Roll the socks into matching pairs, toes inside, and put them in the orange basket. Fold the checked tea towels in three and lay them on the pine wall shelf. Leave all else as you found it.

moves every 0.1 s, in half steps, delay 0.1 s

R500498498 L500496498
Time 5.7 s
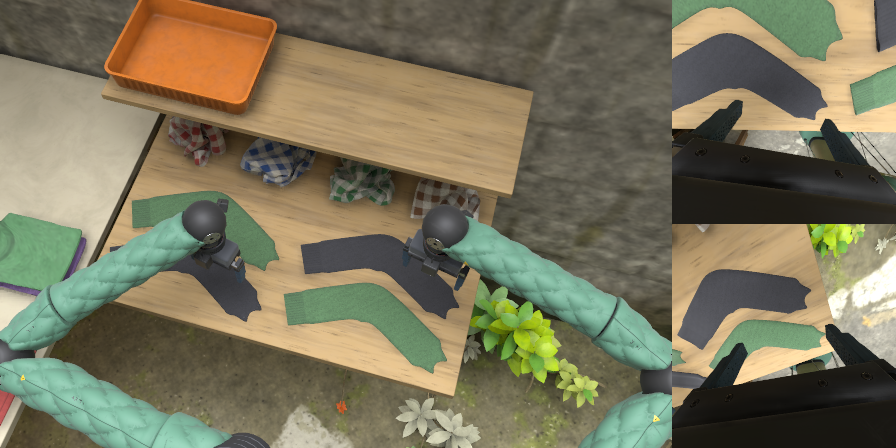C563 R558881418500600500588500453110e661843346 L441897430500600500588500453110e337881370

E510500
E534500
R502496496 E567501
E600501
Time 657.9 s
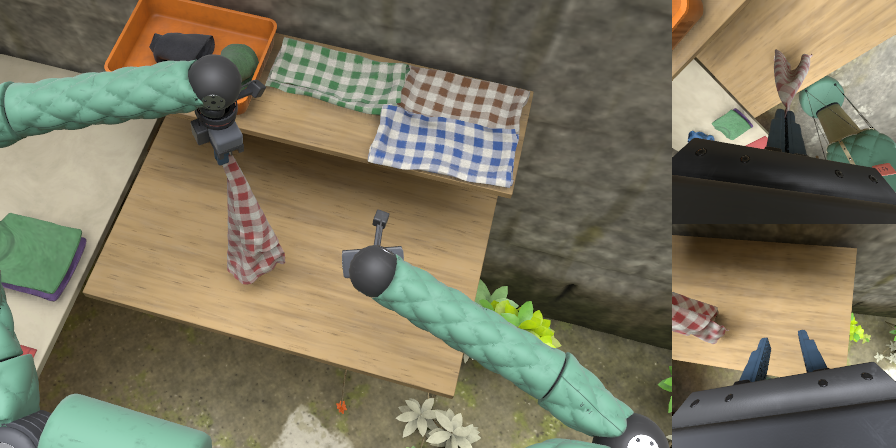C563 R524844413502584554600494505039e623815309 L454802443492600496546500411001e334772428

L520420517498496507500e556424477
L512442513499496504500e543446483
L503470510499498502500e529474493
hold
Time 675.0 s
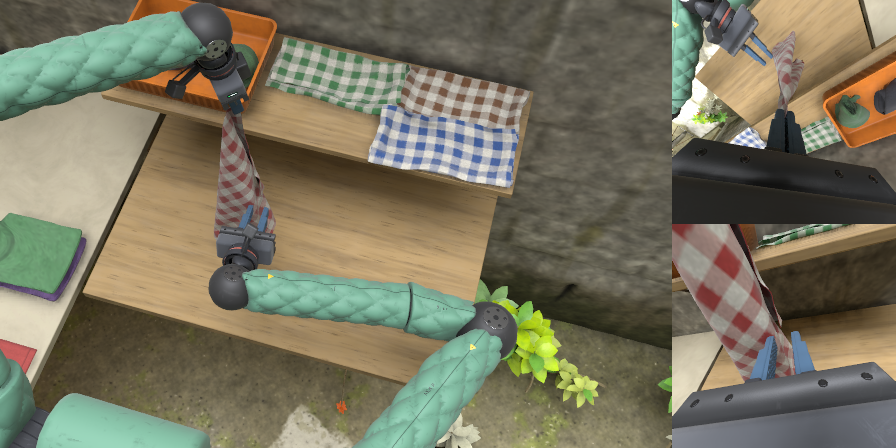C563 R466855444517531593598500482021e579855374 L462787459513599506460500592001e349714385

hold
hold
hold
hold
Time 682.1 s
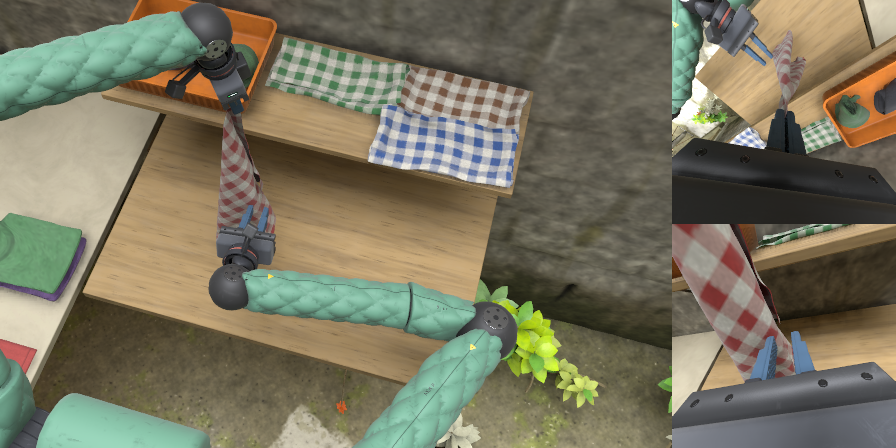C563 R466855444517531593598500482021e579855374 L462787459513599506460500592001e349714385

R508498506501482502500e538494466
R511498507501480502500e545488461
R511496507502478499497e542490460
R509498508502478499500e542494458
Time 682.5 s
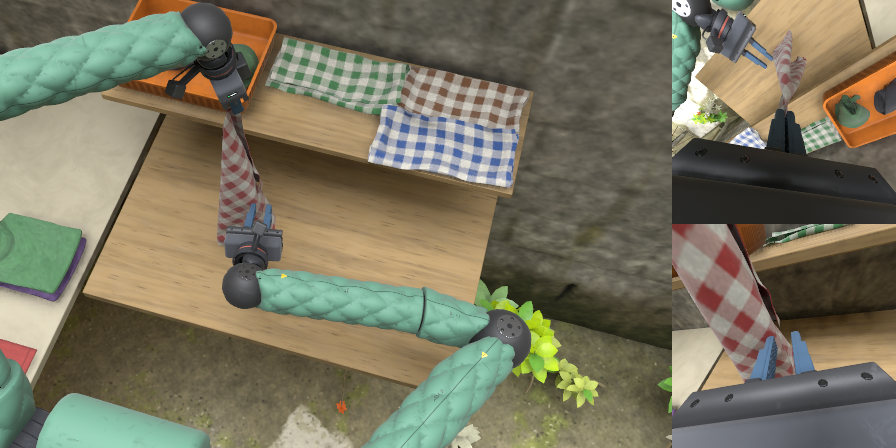C563 R468855446506531595600500494021e585853369 L462787459513599506460500592001e349714385

R509498508500478500500
R507498508500478500500
R506498506500480500500
R505498503501486502500
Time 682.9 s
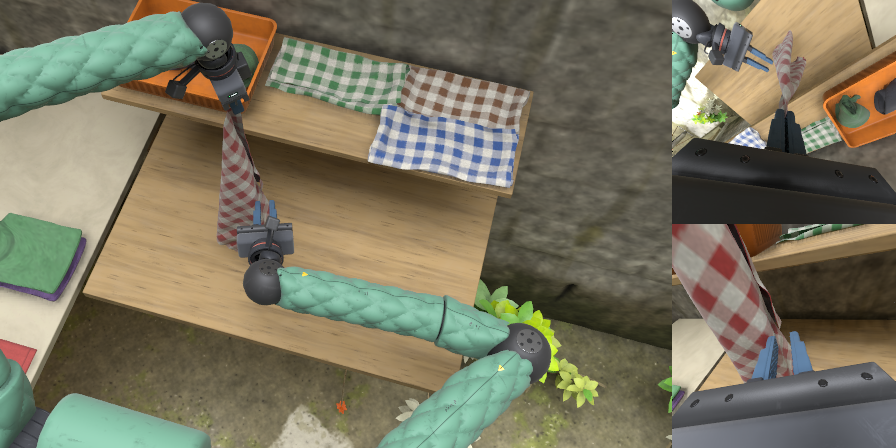C563 R470856448491531595600500509018e593851362 L462787459513599506460500592001e349714385

hold
R498498499
hold
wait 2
R498498499
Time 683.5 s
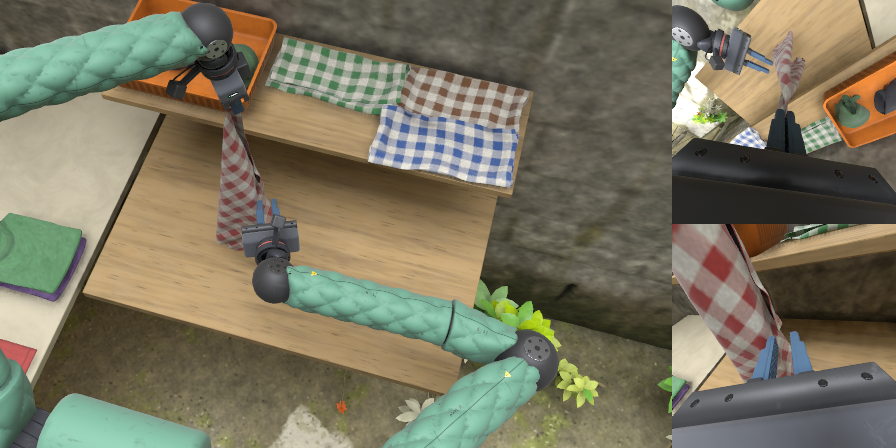C563 R470856448487531594599501513018e596851358 L462787459513599506460500592001e350714385

R496498499
hold
hold
hold
hold
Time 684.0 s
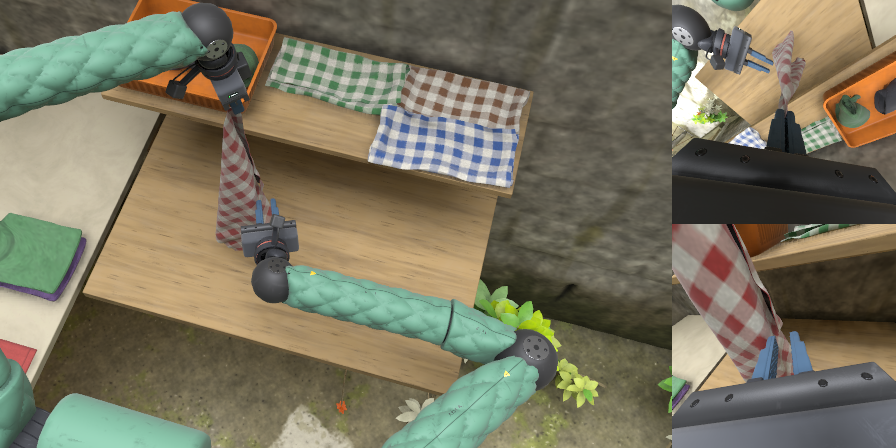C563 R470856448487531594599501513018e595851358 L462787459513599506460500592001e350714385

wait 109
R496502514
R491508532
R489512545e483504520
R491510547
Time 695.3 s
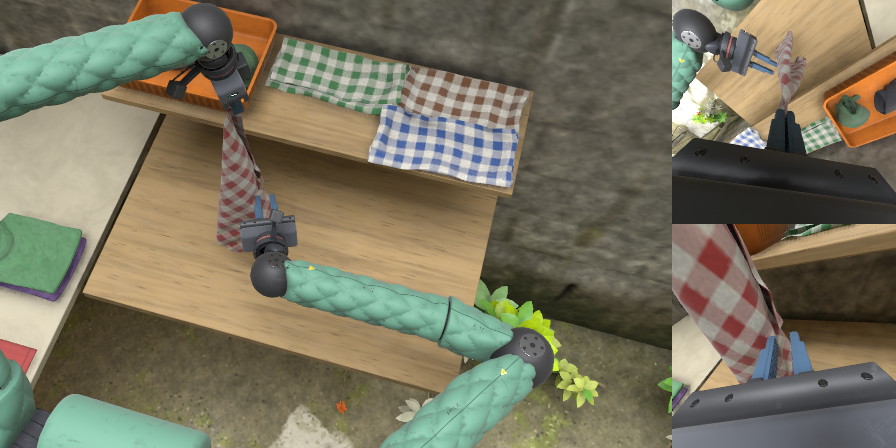C563 R469857452487531594599501513018e594852360 L462787459513599506460500592001e350714385

R495506531
R497502509
hold
R499496496500500500482
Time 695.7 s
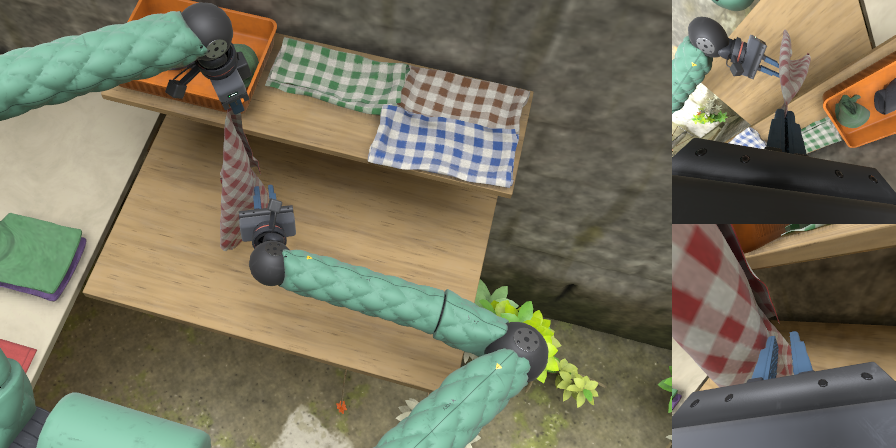C563 R468859459487531594599501513018e592852362 L462787459513599506460500592001e349714385

R499496498
hold
hold
hold
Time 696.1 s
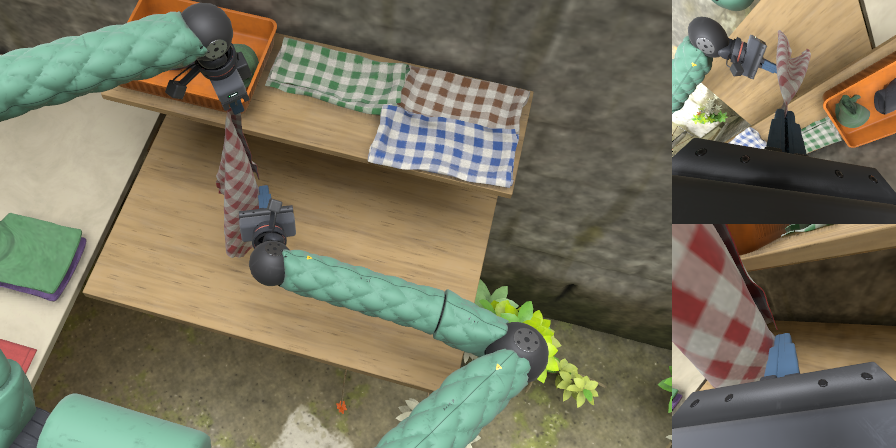C563 R468859459487531594599501513000e592852362 L462787459513599506460500592001e349714385

hold
hold
hold
hold
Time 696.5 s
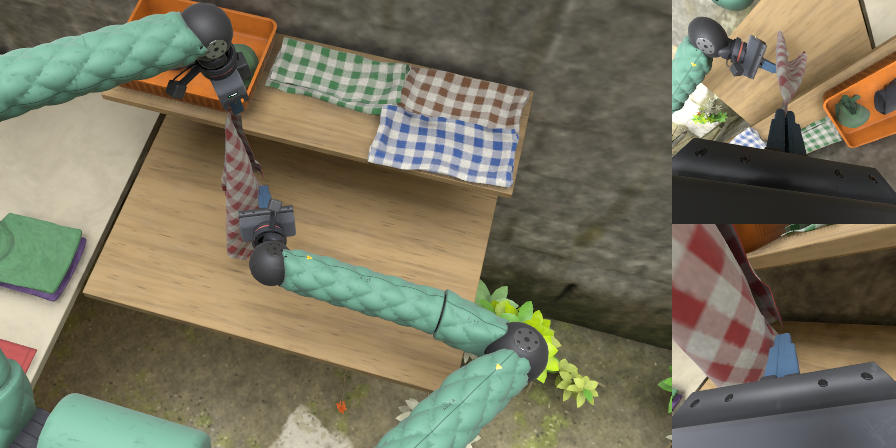C563 R468859459487531594599501513000e592852362 L462787459513599506460500592001e349714385

hold
hold
hold
hold
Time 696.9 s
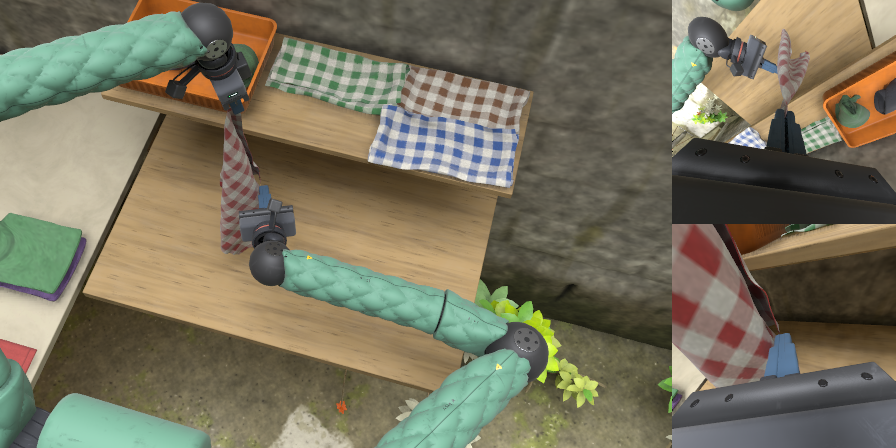C563 R468859459487531594599501513000e592852362 L462787459513599506460500592001e349714385

hold
hold
hold
hold
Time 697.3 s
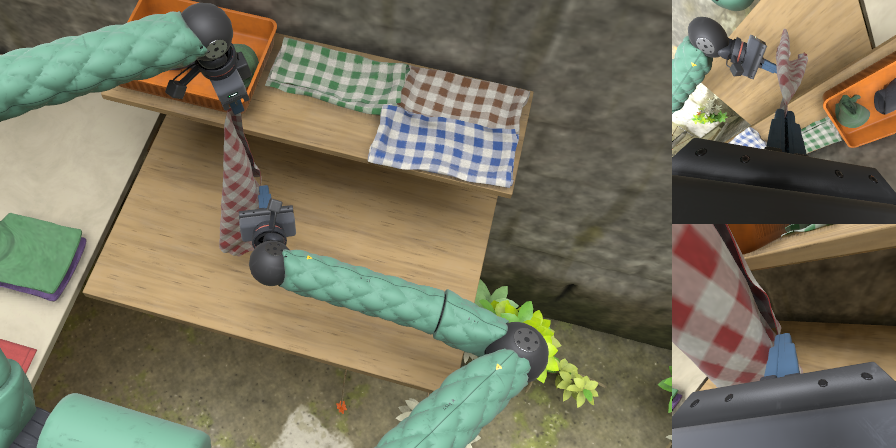C563 R468859459487531594599501513000e592852362 L462787459513599506460500592001e349714385

hold
hold
hold
hold
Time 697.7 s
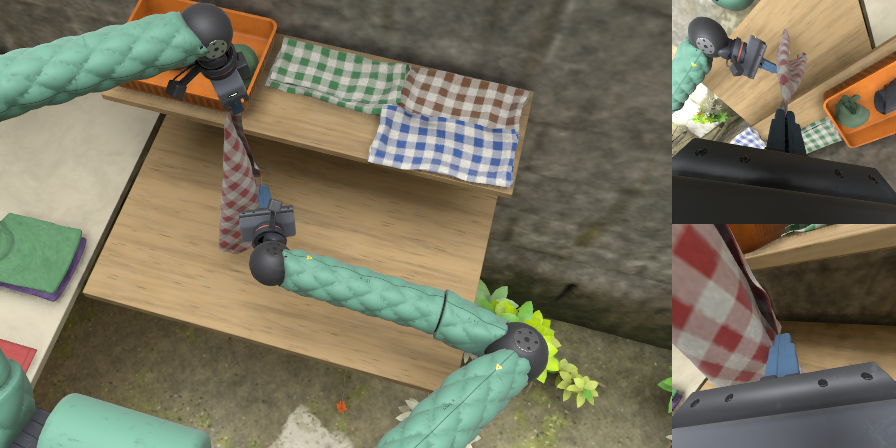C563 R468859459487531594599501513000e592852362 L462787459513599506460500592001e349714385

hold
hold
hold
hold
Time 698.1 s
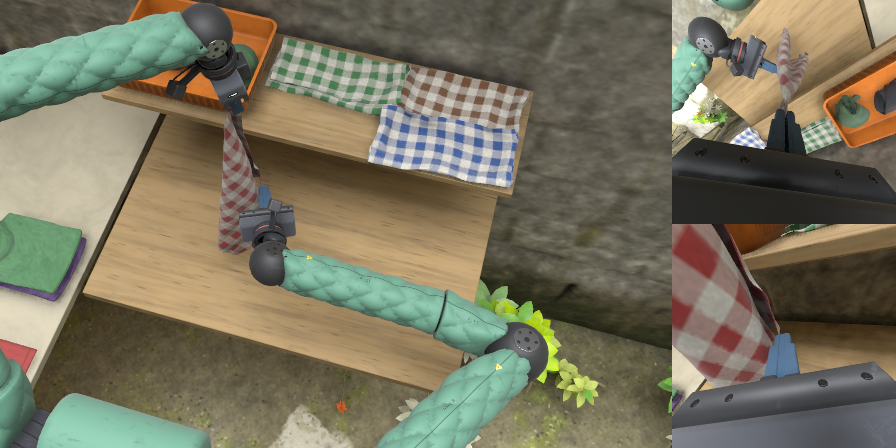C563 R468859459487531594599501513000e592852362 L462787459513599506460500592001e349714385

hold
hold
hold
hold
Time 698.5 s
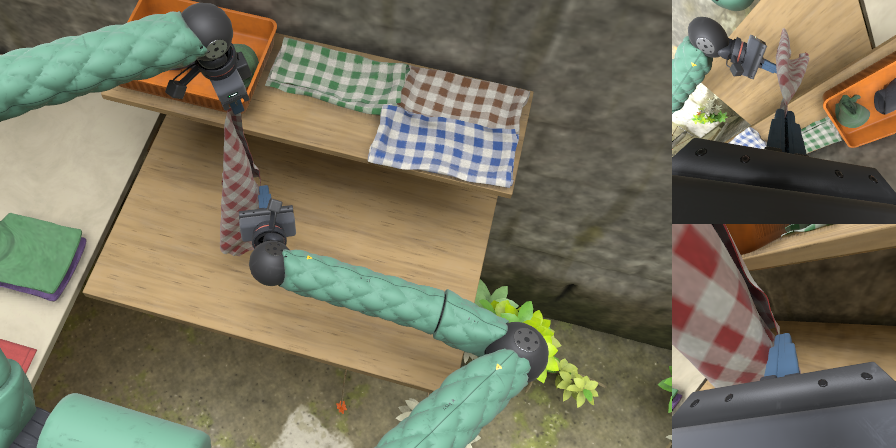C563 R468859459487531594599501513000e592852362 L462787459513599506460500592001e349714385

hold
hold
hold
hold
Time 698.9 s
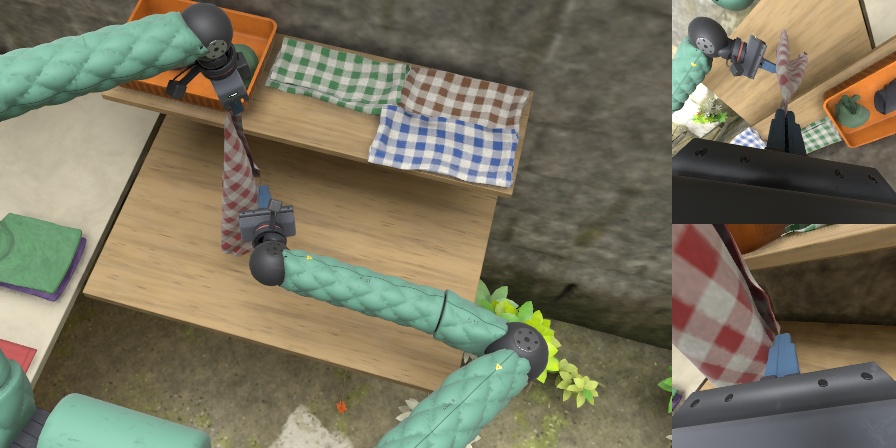C563 R468859459487531594599501513000e592852362 L462787459513599506460500592001e349714385

hold
hold
hold
hold
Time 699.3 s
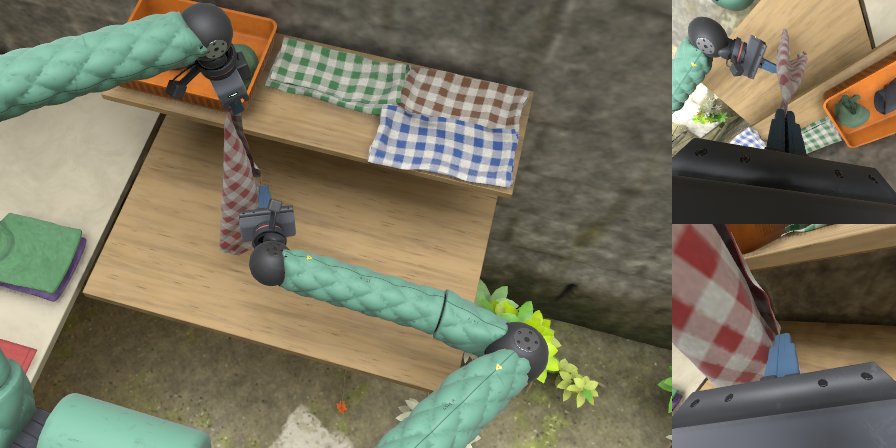C563 R468859459487531594599501513000e592852362 L462787459513599506460500592001e349714385

hold
hold
hold
hold
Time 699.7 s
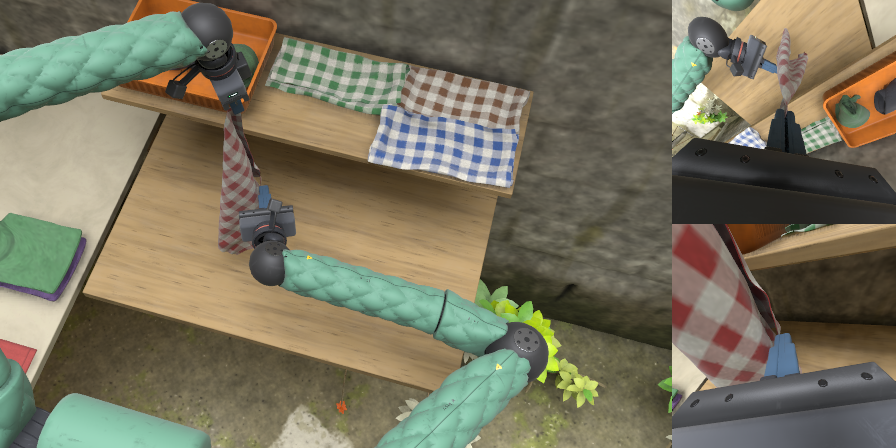C563 R468859459487531594599501513000e592852362 L462787459513599506460500592001e349714385

hold
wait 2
R499498490 L499502496
R500498481 L499506496e516504512
R503500474499498498500 L499512498e519504513
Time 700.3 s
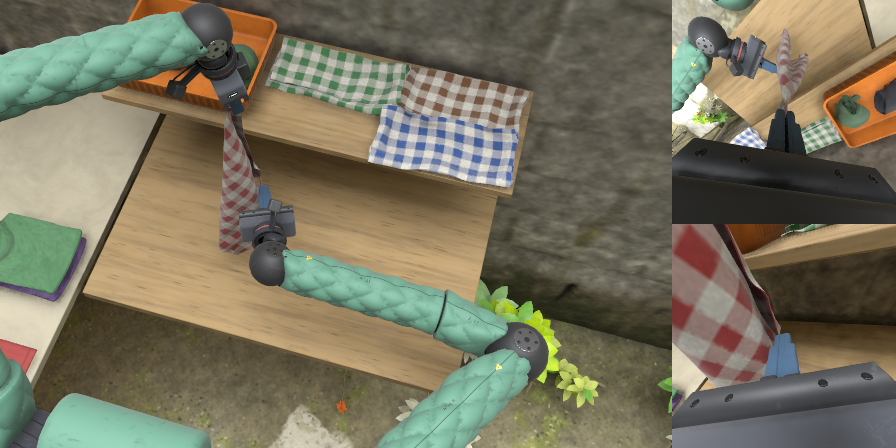C563 R468859458487531594599501513000e592852362 L462787459513599506460500592001e349714385

R507502469501498498510 L499516498e517508516
R510506465501498498506 L499522498e514510519
R512510465500498500505 L499526496e516510518
R515512468 L501528496e518508518
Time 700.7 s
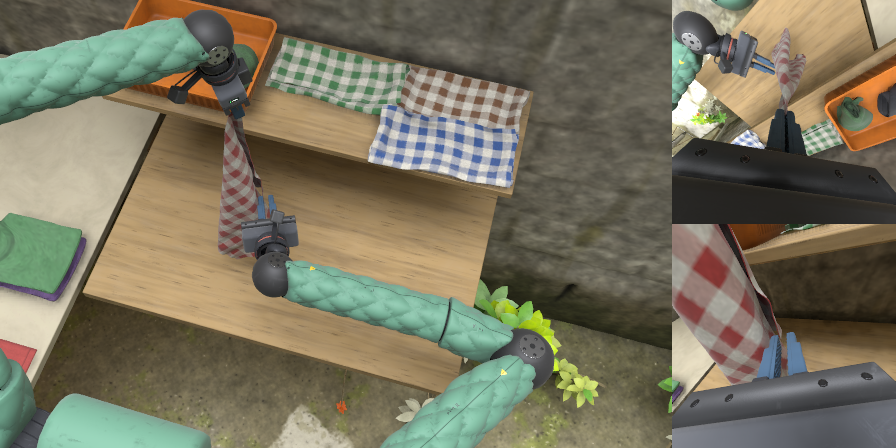C563 R470860452486531594599500515007e595853359 L462791459513599506460500592001e350714385

R517516468500498500511 L503530497e520508519
R526520467 L507532496e527506519
R530524468500498500506 L513536494e534506517
R532526469 L518538490e540506515
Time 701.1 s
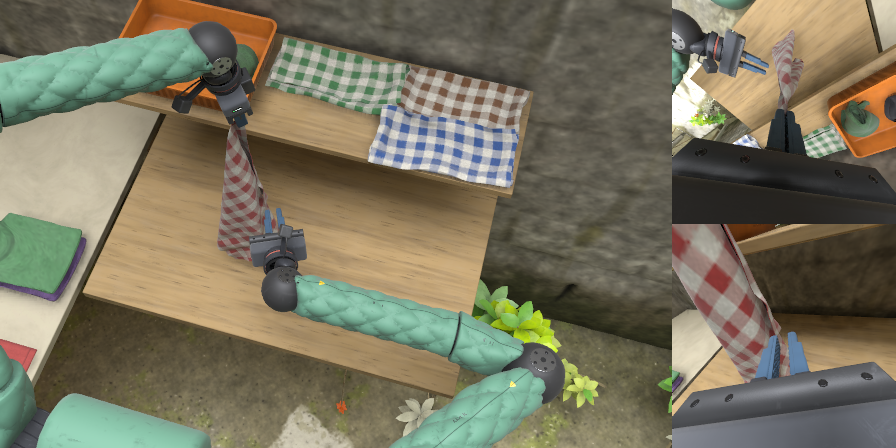C563 R474863446485531594599500516013e600855352 L463798459513599506460500592001e353714386

R532526476500498500500 L520536492e541504517
R536528481 L522534491e545504516
R535528485500498500504 L524530490e546504515
R535530485500496500500 L529528491e551504516
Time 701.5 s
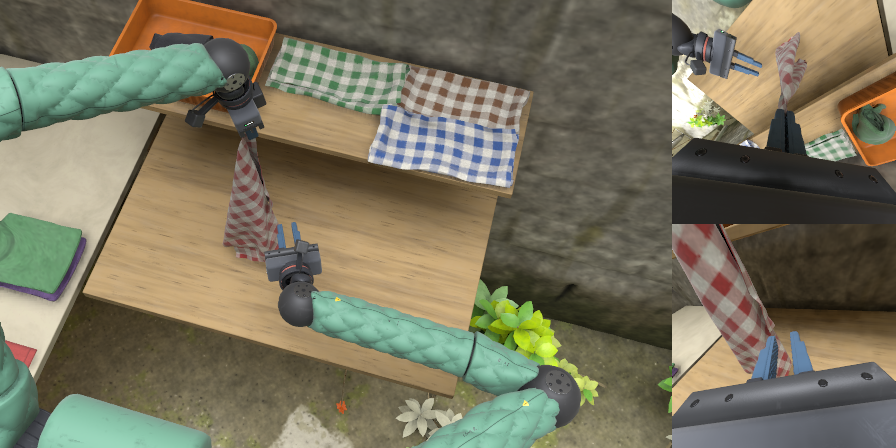C563 R482869441484531594599500517019e606857341 L468806457512599506460500592001e359713386

R536528487 L533528490e555504517
R536530487499498498500 L537526491e559506515
R532528488499498498503 L539524490e560508513
R531522491500498500500 L537518491e556508512
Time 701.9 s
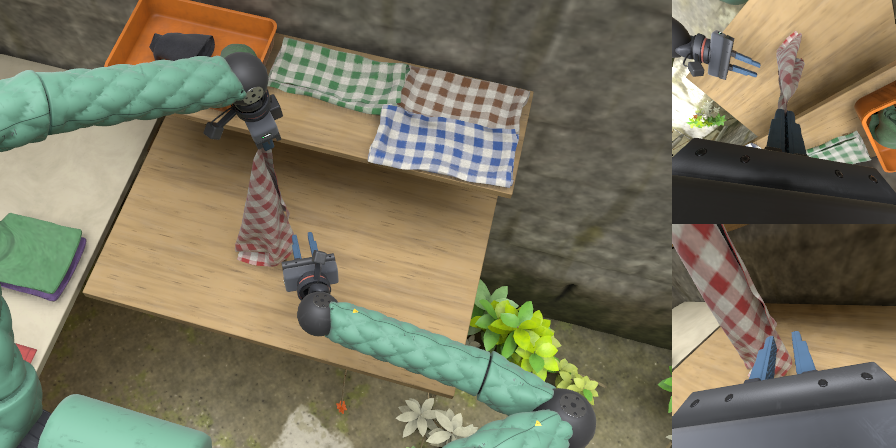C563 R490876438482531593598500519023e611858330 L475813456512599506460500592001e369712386

R528518489500498500500 L534516489e554508513
R526514490 L534512489e552508513
R524512490 L533510490e552510511
R523512493 L531510491e550510512
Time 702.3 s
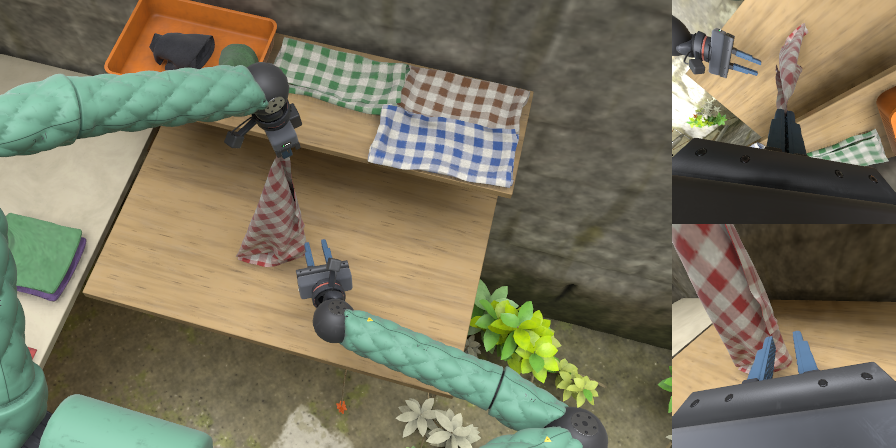C563 R495881436481531593598500520026e615857322 L482817454512599506460500592001e378711386

R521512494 L531510491e550512512
R521510494 L533508490e549512510
R519508494 L531506491e547512511
R518504497 L531502491e547512509
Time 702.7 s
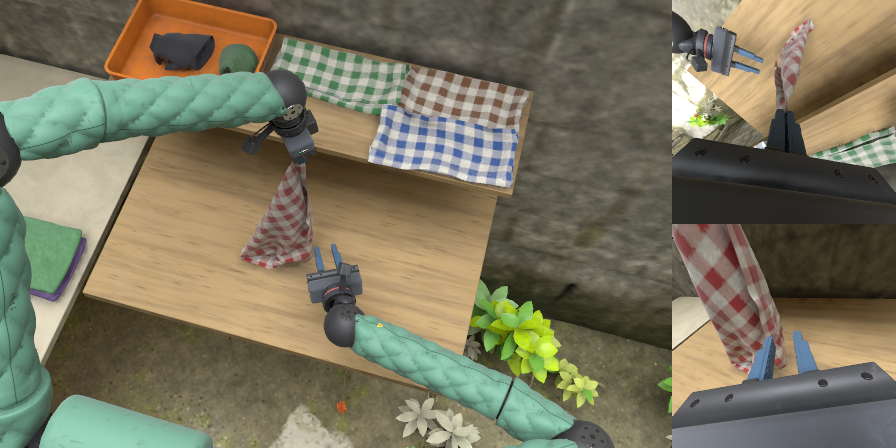C563 R502884435481531593598500520026e617857316 L491820453512599506460500592001e386712385

R516502497 L529500491e545512509
R511502496 L523500493e538514509
R508498498 L517498493
hold
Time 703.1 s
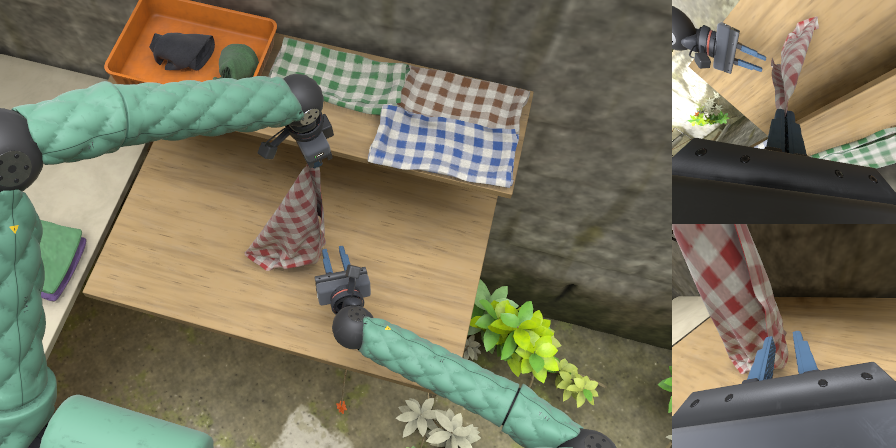C563 R505885434481531593598500520026e618856312 L498821451512599506460500592001e393712384

L499496498
hold
R498498499
hold
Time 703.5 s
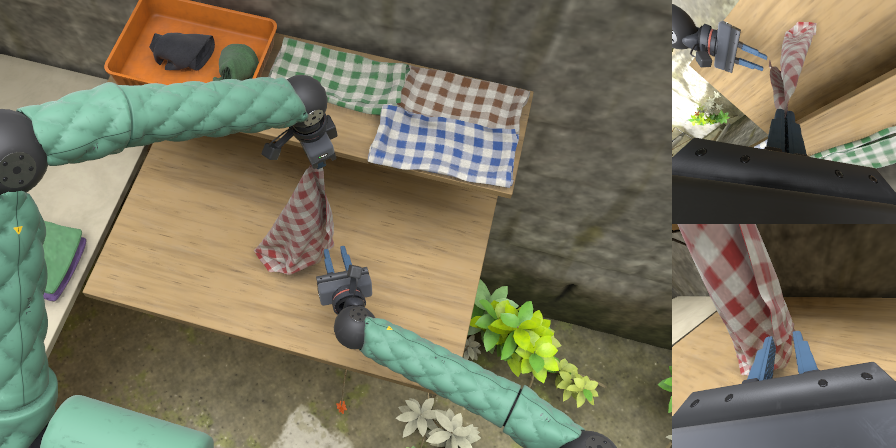C563 R506885435481531593598500520026e619856312 L499821451513599506460500592001e394712384

hold
L496498499
hold
hold
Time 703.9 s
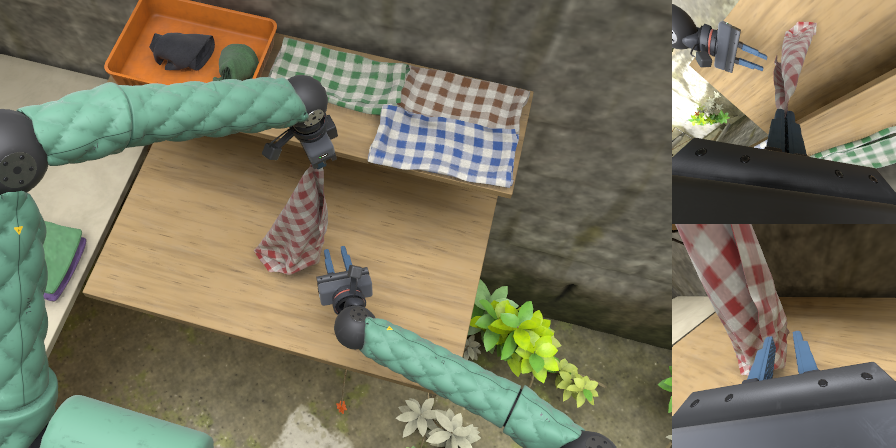C563 R506885434481531593598500520026e619856312 L499821451512599506460500592001e394712384

L496496499
hold
hold
hold
